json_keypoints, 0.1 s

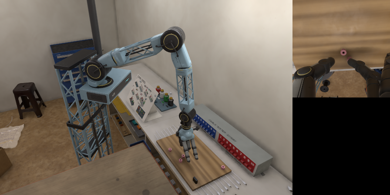R 629 17 114, -1 1 -100, 62 -79 -1, 34, tips 0 -29 176, 30 120 161, 0 27 178, -30 125 157. Base. Camera 759 -1016 1156, -30 79 -53, 94 34 -2
{"arm": {"points": [631.0, 16.0, 233.7, 612.9, 37.8, 114.1, 645.9, -4.4, 113.4], "thumb": [0.0, -29.5, 176.1], "index": [30.3, 119.6, 161.5], "middle": [0.0, 27.4, 178.0], "ring": [-30.3, 124.5, 157.1]}, "base": [0.0, 0.0, 0.000]}

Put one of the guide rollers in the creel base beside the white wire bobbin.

{"arm": {"points": [633.9, 8.0, 204.6, 616.5, 29.5, 84.9, 649.4, -12.6, 84.4], "thumb": [0.0, -29.3, 175.9], "index": [30.3, 123.0, 158.1], "middle": [0.0, 27.8, 178.1], "ring": [-30.3, 124.6, 157.0]}}
